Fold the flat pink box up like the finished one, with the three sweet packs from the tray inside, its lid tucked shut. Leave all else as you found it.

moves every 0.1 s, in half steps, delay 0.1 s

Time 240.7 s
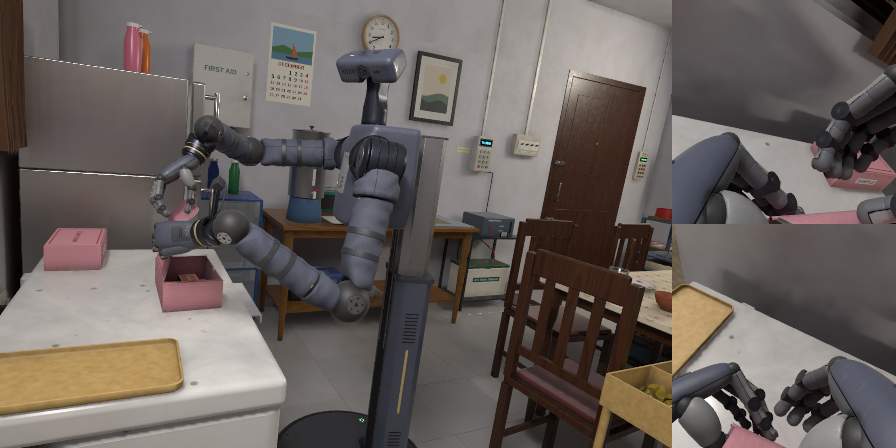C511 R412550503527593476411515456031t516527623i521573625m504573625r487574622l473576609e432516605 L408566499463542583591500541004t513476624i521458623m505455624r488451620l473450609e516589482

R516540507496500509500t498485502 Lt505470490i499502499
R511532503495500508500t498484502
R506520501t498487501 Lt506469489l500502499
hold
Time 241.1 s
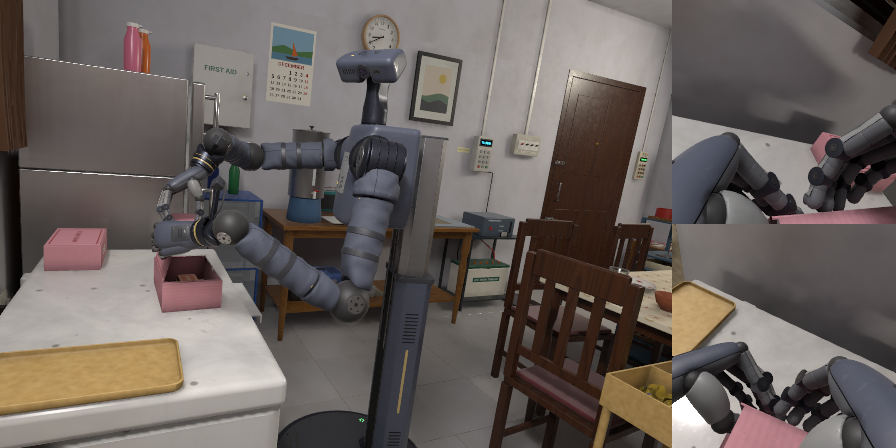C511 R415556505523594474411510456043t516515625i521573625m504573625r487574622l473576609e432520608 L408566499463542583591501541004t513475624i520458623m505455624r488450620l472450610e516589482

R500508500501500502500t499505499i500499500l500495500 Lm501512492
Rt500515498i500496500m500498500r500498500 Lt505471490
Rt501524496i500492499m500495499
Rt501526495i500490498m500494499r501497499 Lt505476493i500502499m501510493
